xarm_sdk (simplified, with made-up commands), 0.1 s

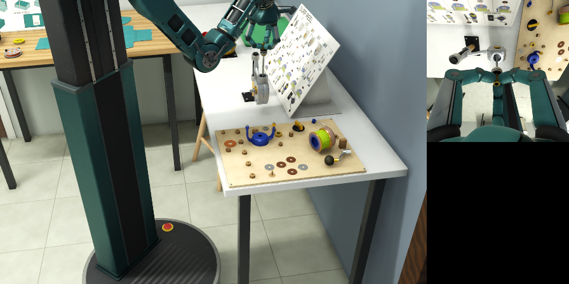R 215 441 252, 1 0 -100, 26 -97 0, 7, tips 0 -13 136, 8 5 136, -11 6 136. Base. Camera 910 -818 883, -48 66 -57, 82 57 -3
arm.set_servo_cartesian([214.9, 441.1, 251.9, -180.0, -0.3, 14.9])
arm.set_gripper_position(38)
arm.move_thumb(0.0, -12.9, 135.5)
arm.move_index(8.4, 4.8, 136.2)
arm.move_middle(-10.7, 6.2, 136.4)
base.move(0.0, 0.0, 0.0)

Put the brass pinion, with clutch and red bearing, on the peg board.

arm.set_servo_cartesian([218.9, 430.6, 272.8, -179.0, -0.6, 15.4])
arm.set_gripper_position(0)
arm.move_thumb(0.0, -4.7, 129.7)
arm.move_index(-4.8, -2.7, 125.7)
arm.move_middle(2.7, -1.5, 125.7)
